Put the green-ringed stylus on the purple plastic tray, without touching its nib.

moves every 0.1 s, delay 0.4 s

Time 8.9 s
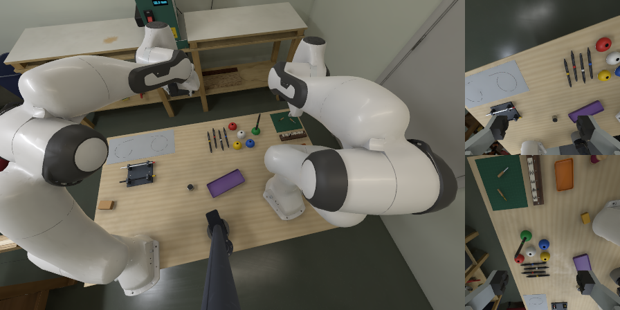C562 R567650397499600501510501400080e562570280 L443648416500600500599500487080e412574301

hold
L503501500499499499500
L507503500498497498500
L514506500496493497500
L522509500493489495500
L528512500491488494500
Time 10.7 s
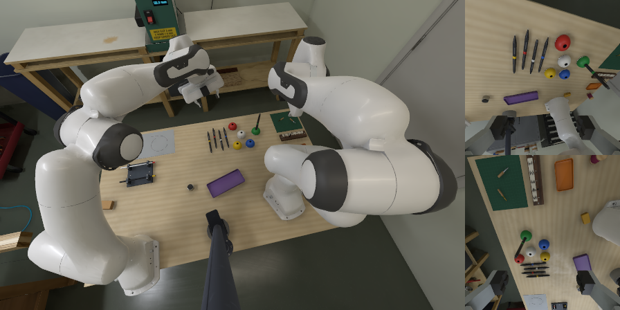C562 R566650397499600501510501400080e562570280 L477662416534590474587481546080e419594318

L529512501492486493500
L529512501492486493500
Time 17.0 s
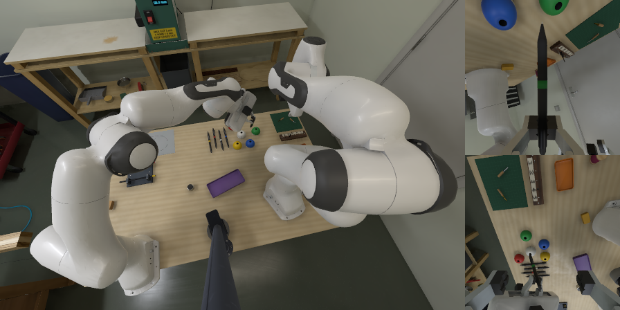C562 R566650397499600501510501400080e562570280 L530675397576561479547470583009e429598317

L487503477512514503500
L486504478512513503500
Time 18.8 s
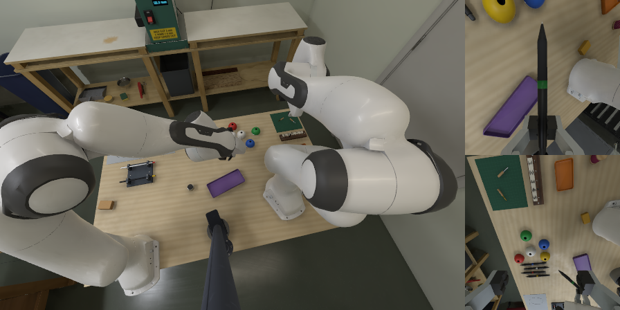C562 R567650397499600501510501400080e562570280 L503685352547588494584453471009e421568289

L489516482512513503500e487505517
L490516483512513502500e491507516
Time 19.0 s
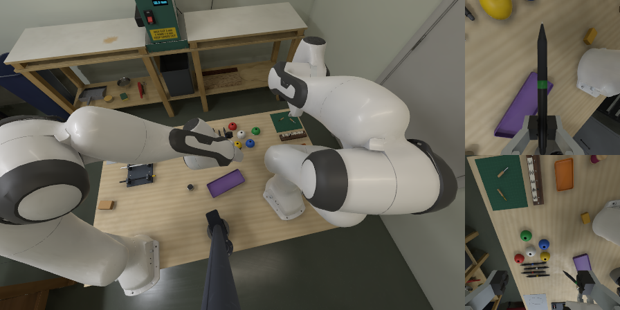C562 R567650397499600501510501400080e562570280 L500688347545589498581459458009e420567287

L491517483512513501500
L491518483513513501500
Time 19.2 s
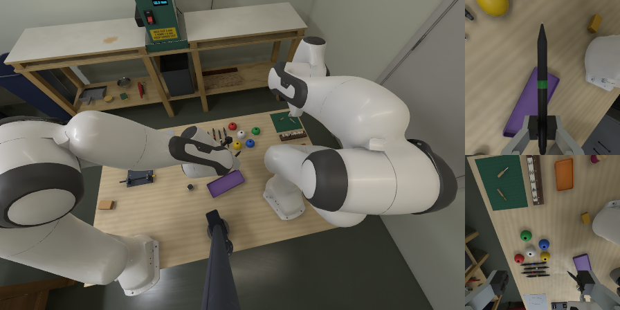C562 R566650397499600501510501400080e562570280 L497690343543590503577466446009e419567286

L492520484513513502500
L493521485512512502500
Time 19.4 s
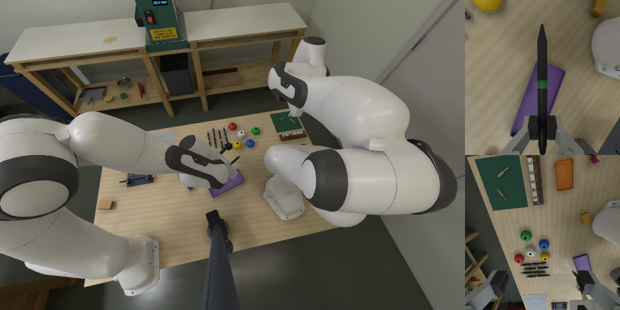C562 R567650397499600501510501400080e562570280 L495694339540591508572474436009e417568289

L493523487509509501500
L493524489506506501500
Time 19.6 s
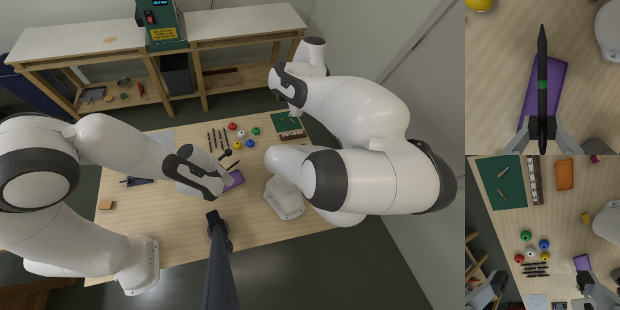C562 R567650397499600501510501400080e562570280 L493697335540591512565481426009e416569293

L495520492
L497514495501500500500
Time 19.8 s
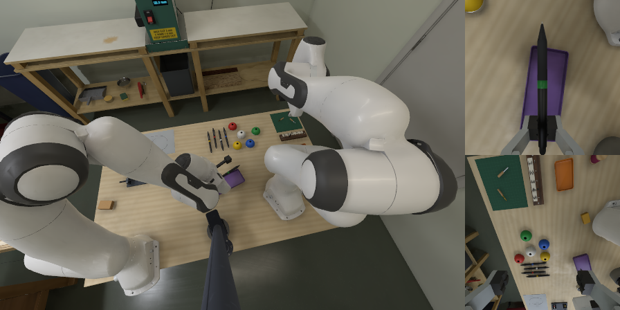C562 R567650397499600501510501400080e562570280 L491701331541590517557490418009e418571295

L499507498
hold
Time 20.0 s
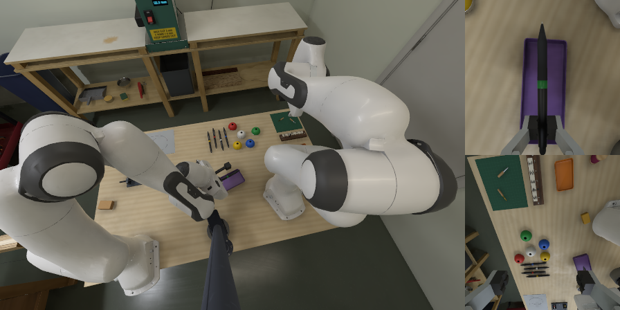C562 R566650397499600501510501400080e562570280 L489706329541589521550497414009e422574298

hold
L500500500
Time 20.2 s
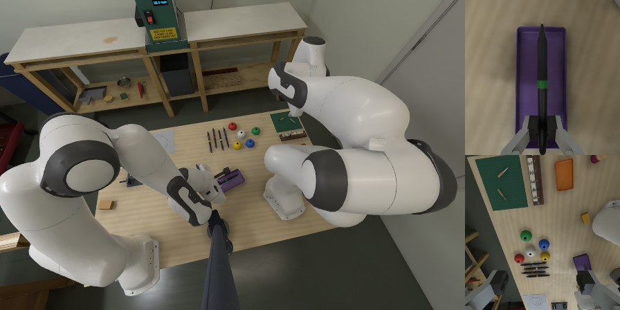C562 R566650397499600501510501400080e562570280 L488711327541588522548499412009e426578301

L500501500
L500505502e506503500
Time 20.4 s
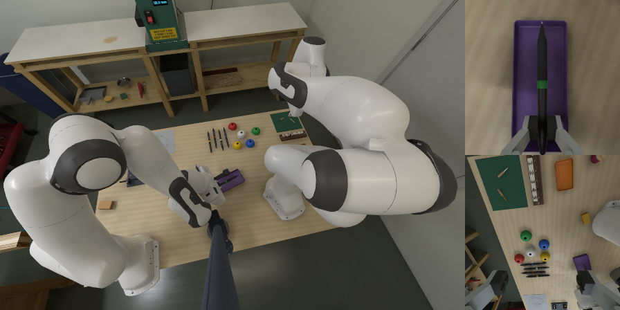C562 R567650397499600501510501400080e562570280 L487713326541588522548500413009e427579302

L500508503501500500500
L500511502501501500500
L500512501
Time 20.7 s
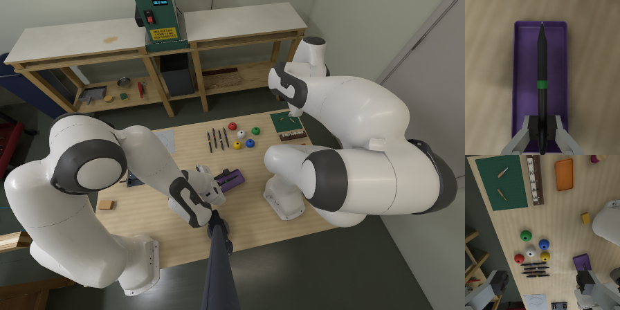C562 R567650397499600501510501400080e562570280 L488713326541588522549500413009e427579302

L500510501e509508503
L500506500e510504498
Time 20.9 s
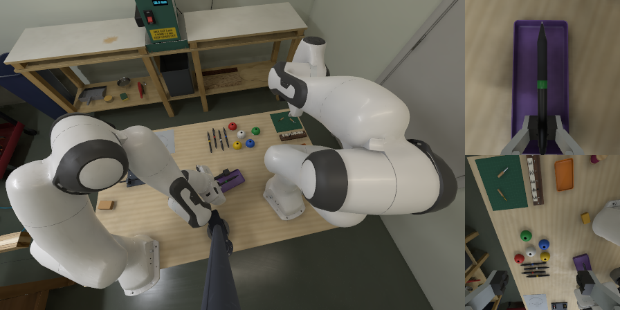C562 R567650397499600501510501400080e562570280 L488714327541588522549499413009e428580302

L500503500
hold
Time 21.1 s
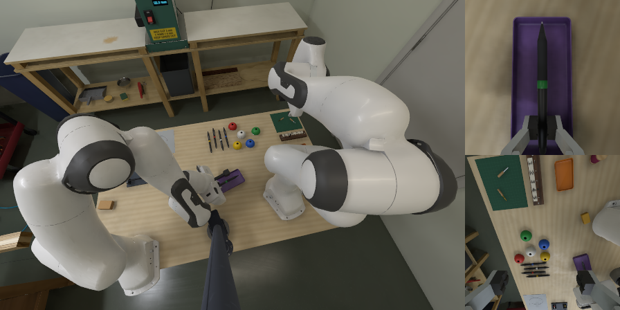C562 R566650397499600501510501400080e562570280 L488716327541588523548500412009e430582303

hold
L500500500500500500519
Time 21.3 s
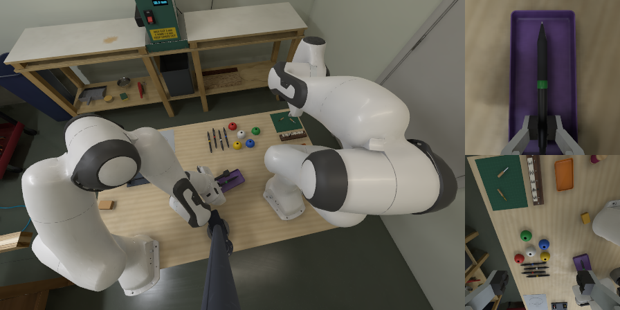C562 R567650397499600501510501400080e562570280 L488718327541588522548500412009e432584304

hold
hold
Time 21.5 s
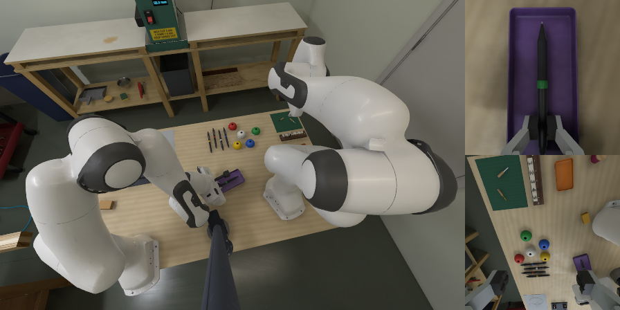C562 R566650397499600501510501400080e562570280 L488719327541588523548500412009e433584304

hold
hold
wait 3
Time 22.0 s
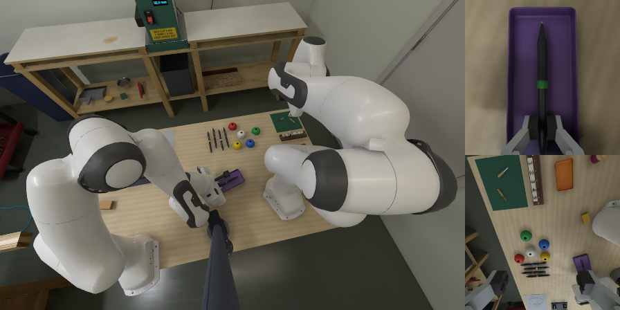C562 R567650397499600501510501400080e562570280 L488719327541588523548500412009e433585304

L500499500
L500494500
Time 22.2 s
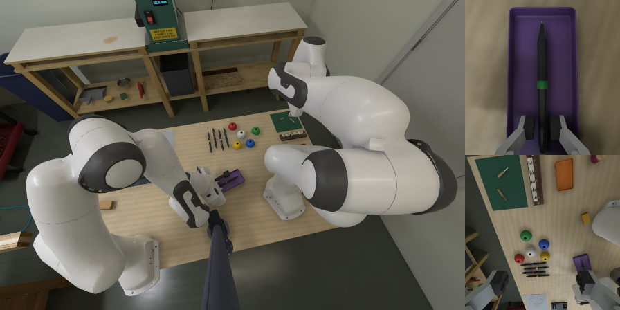C562 R567650397499600501510501400080e562570280 L488719327541588523548500412025e433585304

L500487500e498486486
L501475501500500501500e494475474
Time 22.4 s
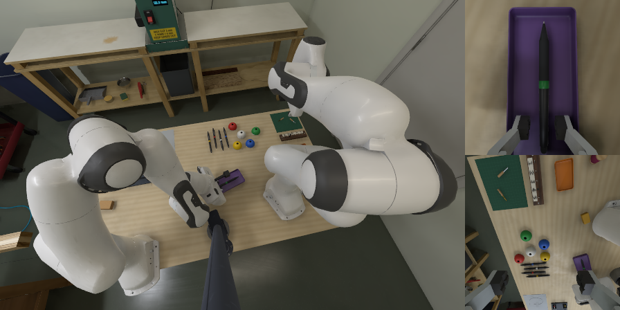C562 R567650397499600501510501400080e562570280 L488719327541588523548500412028e433585304

L504465503499500501540e486468467
L507459506498500502540e478467465
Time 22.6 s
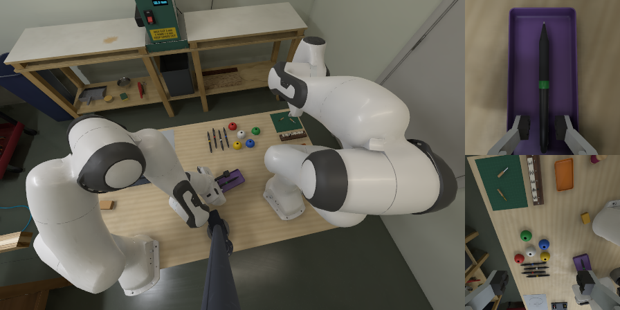C562 R567650397499600501510501400080e562570280 L488719327541588523548500412028e433584304

L508460507498500503540e473471468
L509465507499500503533
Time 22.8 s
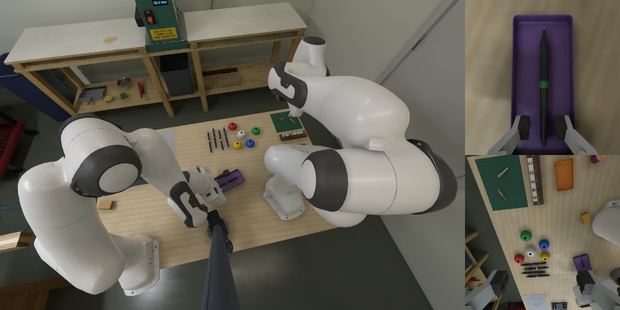C562 R567650397499600501510501400080e562570280 L488715327541588523548500412028e433582301

L508472508499500503500
L506481506498501503500
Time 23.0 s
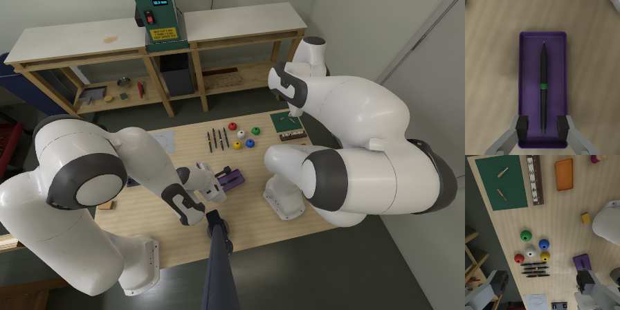C562 R567650397499600501510501400080e562570280 L489707328540589522548500412039e430575294

L503489504
L502496502
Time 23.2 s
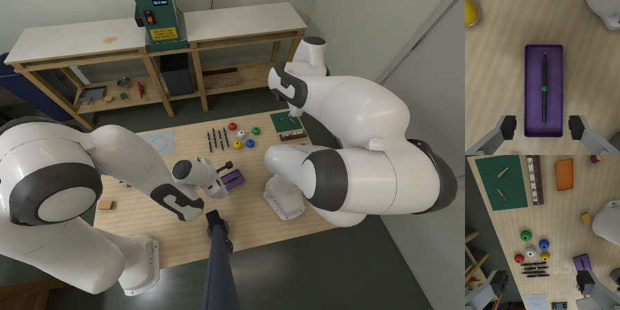C562 R567650397499600501510501400080e562570280 L491698330538590522548500412068e424569287

hold
hold
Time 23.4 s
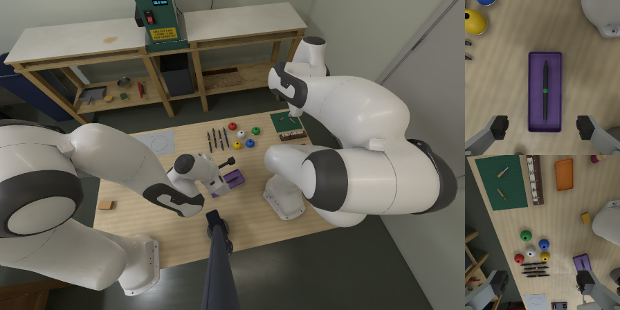C562 R566650397499600501510501400080e562570280 L492692331536591521548501413080e420565282

hold
hold
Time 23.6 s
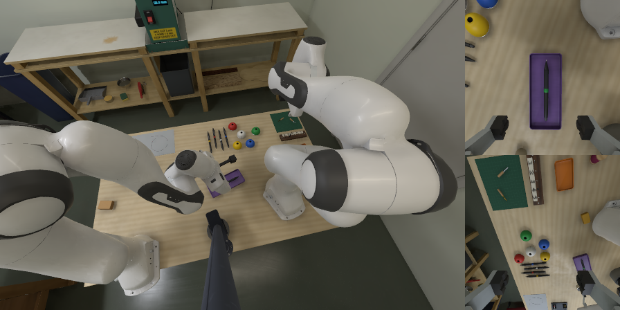C562 R566650397499600501510501400080e562570280 L493690332535591520548501412080e417564282

hold
hold
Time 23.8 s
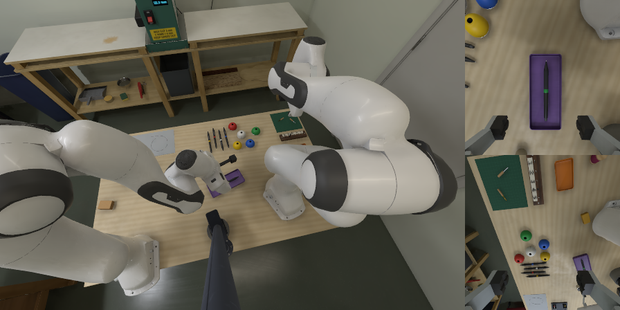C562 R566650397499600501510501400080e562570280 L493691332536591520548500412080e417564282

hold
hold
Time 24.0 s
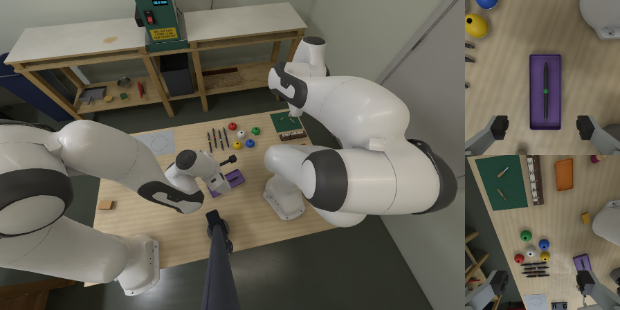C562 R567650397499600501510501400080e562570280 L493691332536591520548500412080e417564282

hold
hold
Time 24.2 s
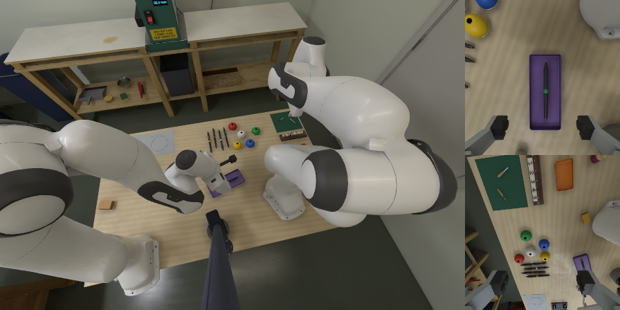C562 R567650397499600501510501400080e562570280 L493691332536591520548500412080e417564282

hold
hold
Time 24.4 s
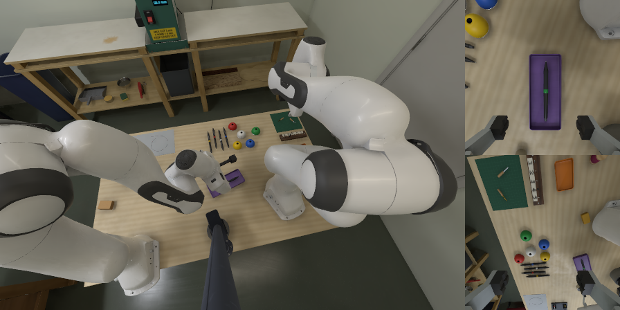C562 R567650397499600501510501400080e562570280 L493691332536591520548500412080e417564282

done
